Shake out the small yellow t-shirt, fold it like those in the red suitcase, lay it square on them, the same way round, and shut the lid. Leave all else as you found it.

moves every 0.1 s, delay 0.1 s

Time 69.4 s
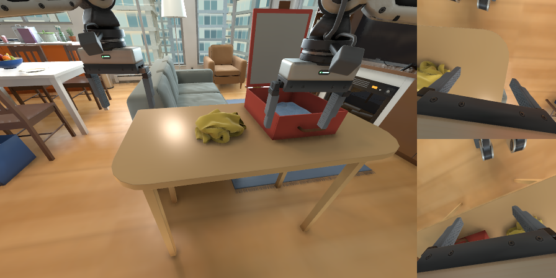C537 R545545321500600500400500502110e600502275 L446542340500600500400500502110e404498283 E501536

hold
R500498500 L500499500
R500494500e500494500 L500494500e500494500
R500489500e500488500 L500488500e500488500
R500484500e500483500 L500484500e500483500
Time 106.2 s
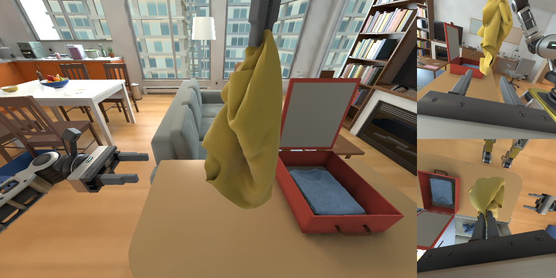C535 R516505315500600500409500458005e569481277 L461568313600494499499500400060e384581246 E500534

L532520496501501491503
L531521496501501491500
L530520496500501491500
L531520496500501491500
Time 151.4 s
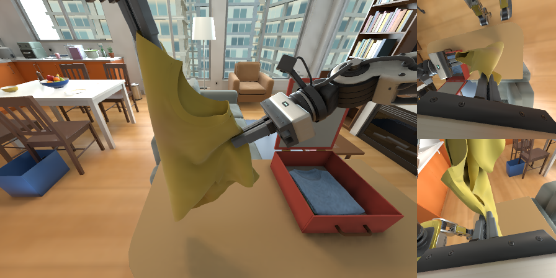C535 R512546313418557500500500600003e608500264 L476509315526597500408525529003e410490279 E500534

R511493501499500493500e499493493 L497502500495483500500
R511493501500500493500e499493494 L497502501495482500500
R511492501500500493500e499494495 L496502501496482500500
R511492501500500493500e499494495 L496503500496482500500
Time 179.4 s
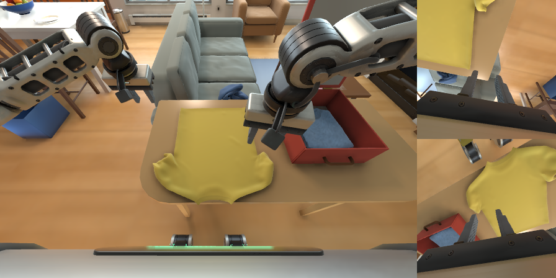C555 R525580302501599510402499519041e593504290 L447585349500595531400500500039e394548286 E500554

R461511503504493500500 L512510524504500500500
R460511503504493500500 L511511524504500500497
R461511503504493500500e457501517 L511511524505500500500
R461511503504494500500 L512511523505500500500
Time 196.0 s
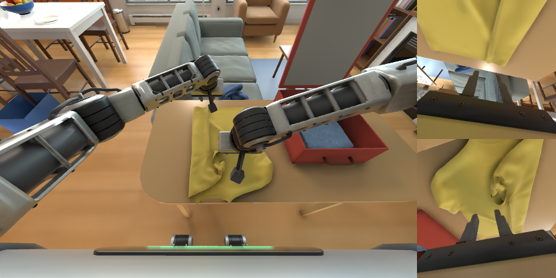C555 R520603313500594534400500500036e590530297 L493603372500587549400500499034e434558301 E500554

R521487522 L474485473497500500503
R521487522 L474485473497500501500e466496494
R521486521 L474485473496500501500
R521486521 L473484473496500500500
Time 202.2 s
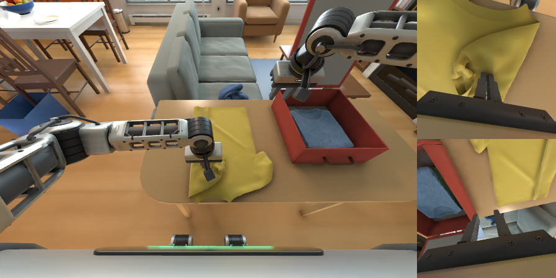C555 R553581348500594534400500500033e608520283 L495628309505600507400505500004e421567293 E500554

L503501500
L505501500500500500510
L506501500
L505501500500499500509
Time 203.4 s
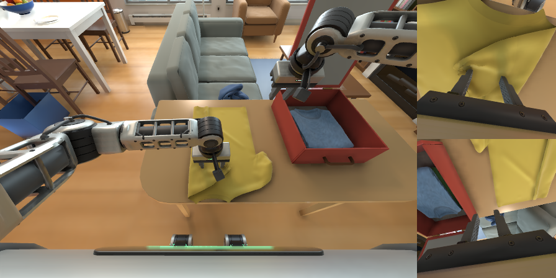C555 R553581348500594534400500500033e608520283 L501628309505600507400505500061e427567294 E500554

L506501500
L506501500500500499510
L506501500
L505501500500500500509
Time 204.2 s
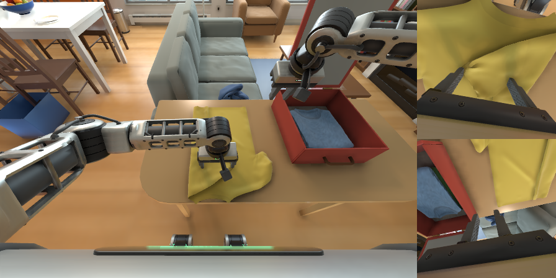C555 R553581348500594534400500500033e608520283 L506627309505600507400505500098e432568295 E500554

hold
hold
L501501500
hold
R498504504501500500500 L501498500
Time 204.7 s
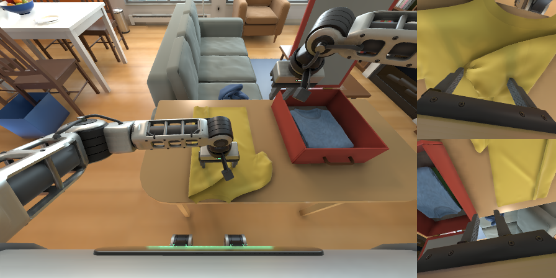C555 R553581348500594534400500500033e608520283 L507627309505600507400505500098e432568295 E500554

R495510510502500500500 L502491500
R493514514503500500500 L502486500
R493515516503500500500 L502485500
R492515516503500500500 L502485500
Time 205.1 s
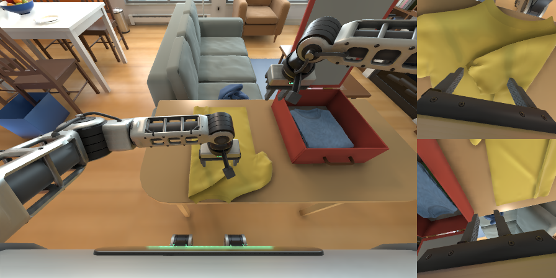C555 R551586353500593537400500500033e604523286 L507622308506600507400506500098e433566296 E500554

R492516516504500500500 L502484501
R492517516504499501500 L510487500501501500490
R491520517503499501500 L524493498504504501500
R491521519503500500500 L534496498507506501486
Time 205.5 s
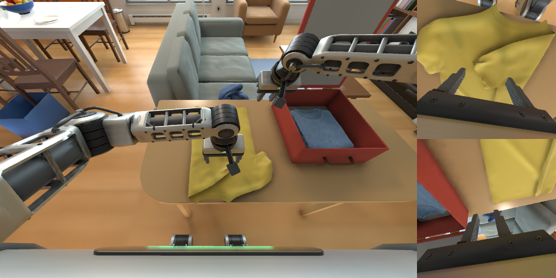C555 R547594360500591542400500500033e600527291 L513617308505599510400505503088e438564298 E500554

R491522519503500500500e483508513 L536497498508507500500
R490522518503500500500 L536497499508507500490e534493501
R490522519503500500500 L537496498507507500500e535491500
R491523519503500500500 L537496498507507500489
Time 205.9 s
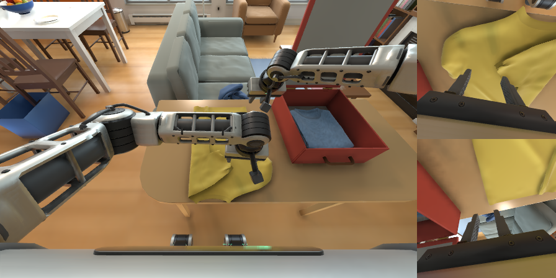C555 R543604369500589545400500500033e592531296 L529616308506598520401504514066e453562298 E500554

R491523518503500500500 L536497498508506500500
R490521518503500500500 L537496498508506500490
R490522518503500500500 L537496497508507500500
R493517515 L528497498506506500500
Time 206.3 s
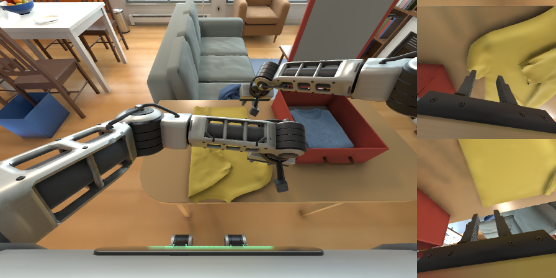C555 R539614377500587549400500500033e583538300 L545614307508595531403501524045e468560295 E500554

R497508507501500500500 L513499499
R499501502501500500500
L500500500
R500500499
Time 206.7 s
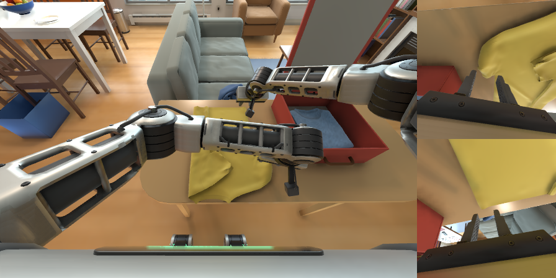C555 R538616379500587550400500500033e581540301 L548614306509594533403500526045e471559294 E500554

hold
hold
R501506503 L502508502500500500497
R501513505 L504516504500500500495
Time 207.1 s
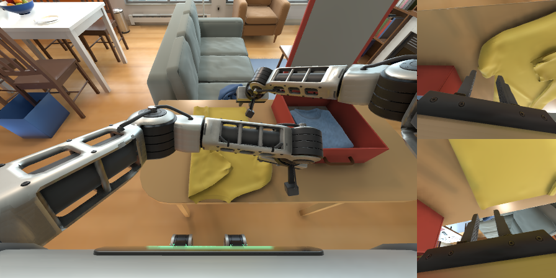C555 R538617379500587550400500500033e580540301 L548615307509594533403500526042e471560293 E500554

R501517506 L505519505
R501516506 L505519505
R501516505 L504518504
R501515505 L503511502
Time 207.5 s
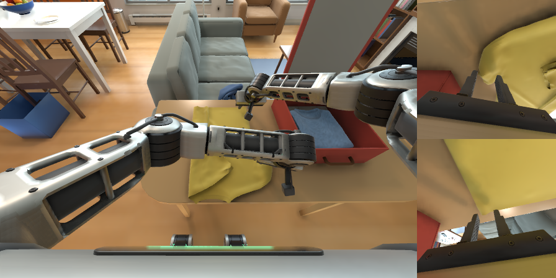C555 R539624382500587550400500500033e576545301 L550623309509594533403500526040e474563290 E500554

R501509504
L500500500500500500497
R500500500
hold
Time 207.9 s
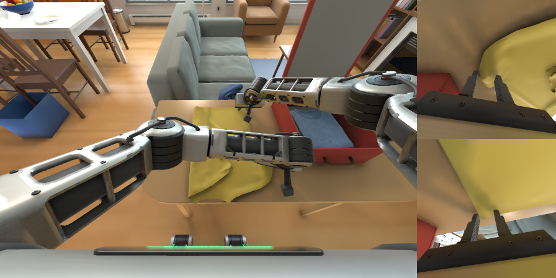C555 R539626383500587550400500500033e575547301 L551624309509594533403500526037e474563290 E500554

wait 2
L500500501
R500501501 L500502501
R500502501 L500503501
R500503501 L500503500
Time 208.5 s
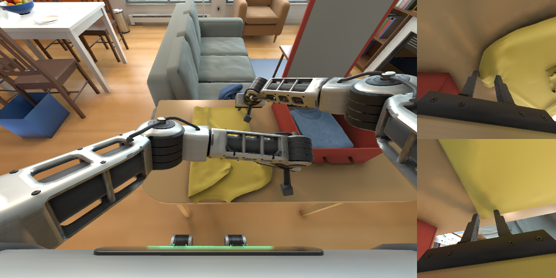C555 R539627383500587550400500500033e574547301 L551625309509594533403500526037e474563290 E500554

R500503501 L501503501
R499503501
R500503501 L500502501
R500503501500500500503 L500502501
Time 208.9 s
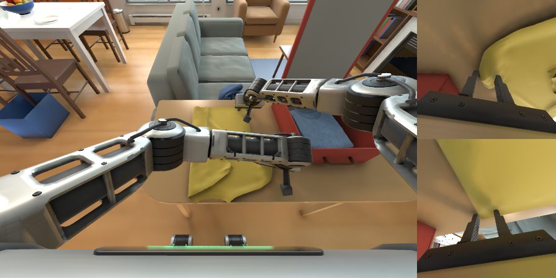C555 R539627384500586550400500500033e574548302 L551626310509594533403500526037e475563290 E500554

L500502501
hold
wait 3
L499502500
L497503500
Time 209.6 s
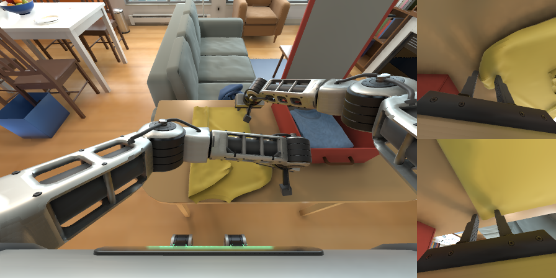C555 R539627384500586550400499500036e574548302 L551626310509594533403500526037e475564289 E500554

L497504501
L497504501
hold
hold
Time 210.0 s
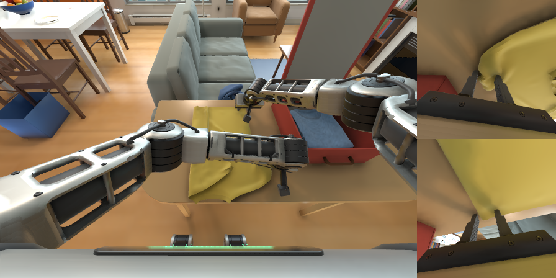C555 R539627384500586550400499500036e574548302 L550628310509594533403500526037e474564290 E500554

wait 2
R500502500499500499493 L499502501500500500494
R499502500 L499503501
R498503500500500500491 L499504501500500500493
R498503500500500500500 L499504501
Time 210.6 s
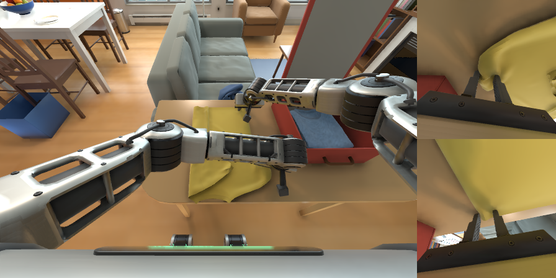C555 R538627384500587550400500500023e573548302 L550628310509594533403500526025e473564290 E500554

R499503500500500499494 L499504501500499500494
hold
R499504500499500500495 L499504500500500500493
R498504500
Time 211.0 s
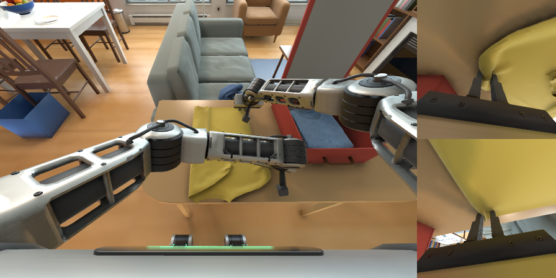C555 R538627384500586550400500500012e572548302 L549628310509594534403500525013e473564290 E500554

R499504500499500500496 L499504501499500500495
R498504500 L498503501
R499504500500500499495
R498505500 L498504501
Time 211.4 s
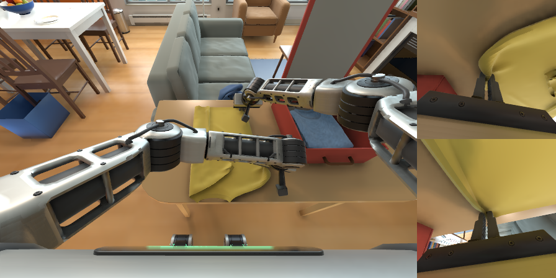C555 R537627384500587550400500500002e572548302 L549628310509594533403500526008e473565290 E500554

hold
R499505500499500500500
L498504501500500501500
hold
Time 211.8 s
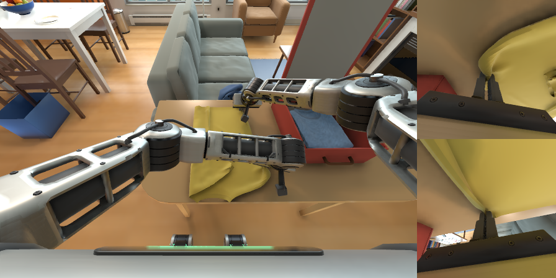C555 R537627384501587550400501500002e571548302 L549628310509594533403500526008e473565290 E500554

hold
R498500499 L497496501499497500500
R497495499 L496488501499496500500
R497490500 L495482501499495500495
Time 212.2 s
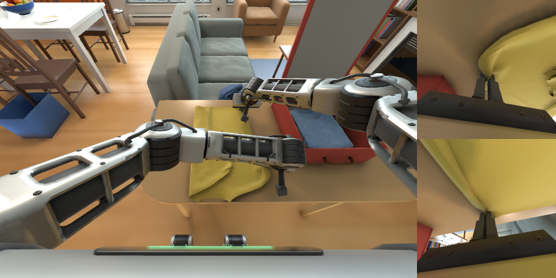C555 R536627384501587550400500500002e572547302 L548625310508594533403500523007e472564290 E500554

R495488500 L493480499500495500500
R493489501 L490482500500495500500
R491490501 L488483500500496501500
R490490500 L485484500500496501500
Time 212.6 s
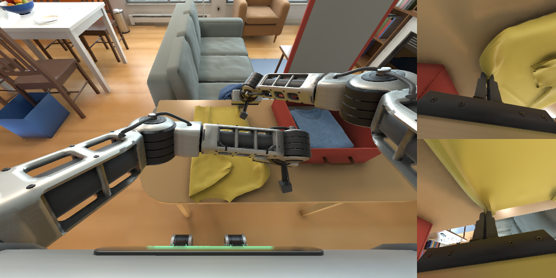C555 R534622384501587550400500500002e571545303 L544618310506594533401500517004e469562293 E500554

R489491500 L484485500500495500500
R488492500 L482487501500495500500
R487493500 L480489500500496500500e484496508
R486494500 L479491500500496500500e483496507
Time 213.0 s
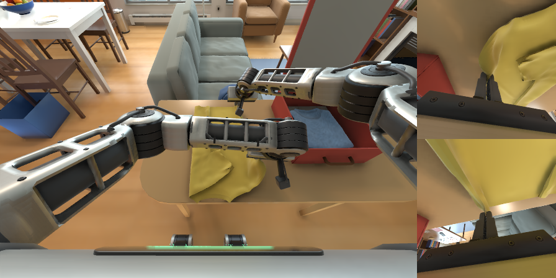C555 R529618384501587550400501500002e569543304 L537612310503594534401500511004e462561296 E500554

R485496500 L478493500500495500500e484499505
R485497501 L478495500500495500500
R485499500 L478497500500495501500
R485500500 L478499500500496501500
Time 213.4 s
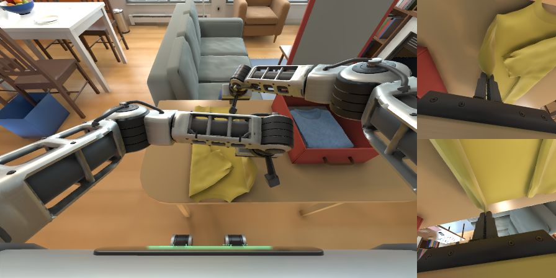C555 R522617384501587550400500500002e564543305 L527609310501594534400500504004e454561298 E500554

R485501500 L478501500500496500500
R486503500 L479504500500495500500
R486504500 L480506500499495500500
R488506500 L482508500499496500500
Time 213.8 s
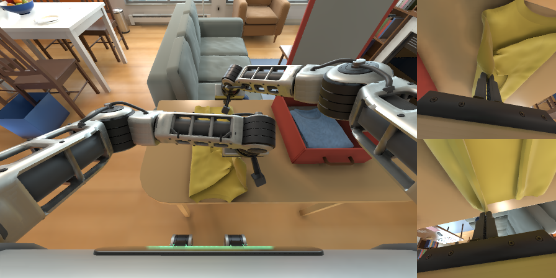C555 R515618384501587550400500500002e558544305 L517610310498594534400500496004e446563298 E500554

R489506500 L483510500500495500500
R490507500 L485512499500495501500e488503499
R491508500 L487513500500495501500
R492510500 L489514500500496500500
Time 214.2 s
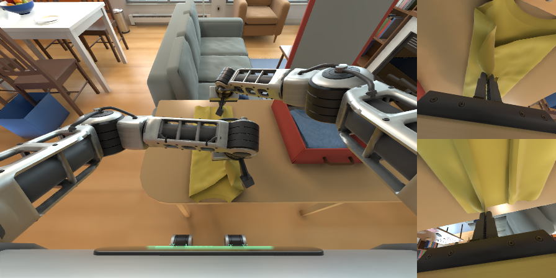C555 R511620384501587550400501500002e553546305 L511614310496594534400499490004e441565298 E500554

R494510500 L491516500500496500500
R496511500 L494518500500495500500
R498511500 L496517499500496500500
R499507500 L498510500
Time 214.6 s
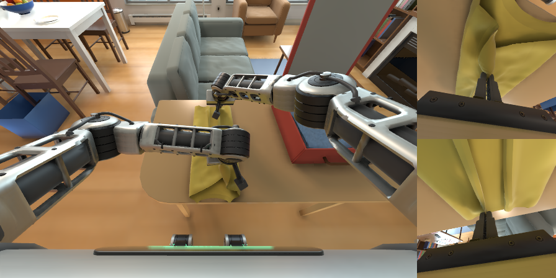C555 R509625384501587550400501500002e549550304 L508621310494594533401499484004e439568295 E500554

L499503500500499500500
L500501500
hold
hold
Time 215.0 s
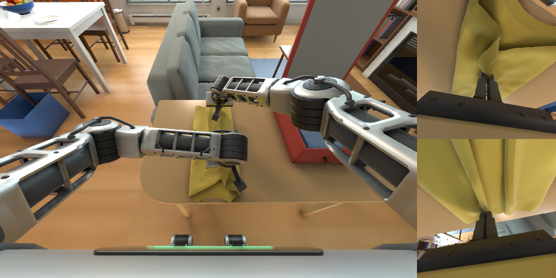C555 R509626384501587550400501500002e549550304 L507623310493594533402499482004e439569295 E500554

hold
R499500500 L498500500
R497500500500499501500 L495501500501500499500
R496499500 L493503500
R496500500500500500515 L493503500500500499514
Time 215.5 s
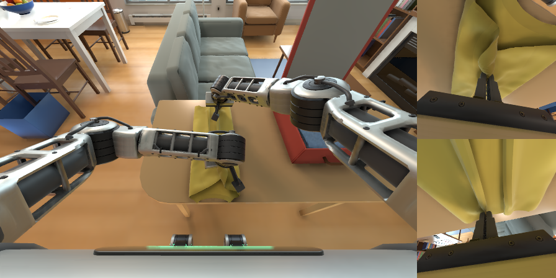C555 R508626384499587550400500499002e549550304 L505624310494594534402500482004e436569295 E500554

R495499500 L493501500500500500500
R494499500500500500517 L492500500500500500521
R493499500 L492500500
R493499500 L492499501
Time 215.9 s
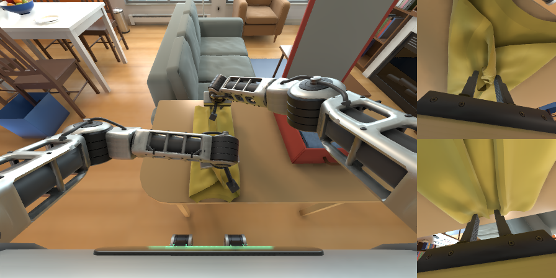C555 R505625384500587550400500500034e546550303 L502624310495594534402501483036e433569294 E500554

R492495500 L490498500
R491492500 L489496500
R491491500 L488496500e489494501
R493490500 L488495500
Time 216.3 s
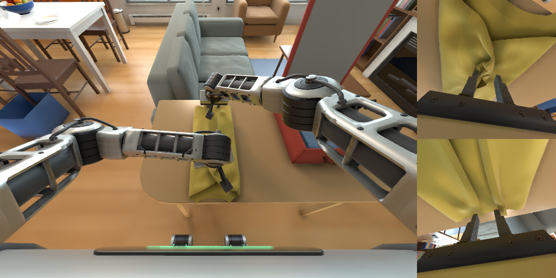C555 R502623384500587550400500499034e544549304 L498623310495594534402501483036e428568294 E500554

R499484496 L488488498
R504479491 L489481495
R509477489 L490477494
R510477487 L490477495
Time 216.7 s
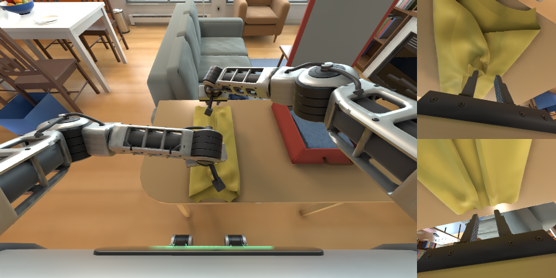C555 R503614381500587550400500500034e551543306 L493615308495594534402501483036e423565295 E500554

R516479483498500500500 L495482495498502500500
R523482479496500500500 L500488495496504500500
R527483477495500500500 L502490495494505500500
R528482476495500500500 L503490495494504500500
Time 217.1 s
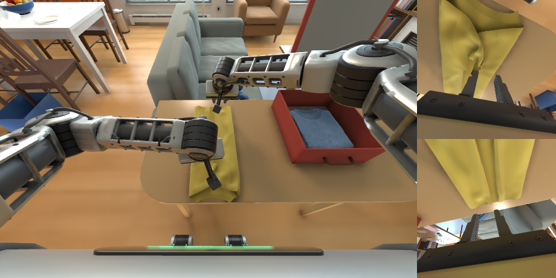C555 R513605371500589546400500499034e567535305 L492608306497596528401500488036e422562296 E500554

R527482476495500500500 L503490495494504500500
R527483476495500500500 L503490495495505500500
R528483476495500500500 L502489496495505499500
R528483476495500500500 L502489495494505499500e499492504
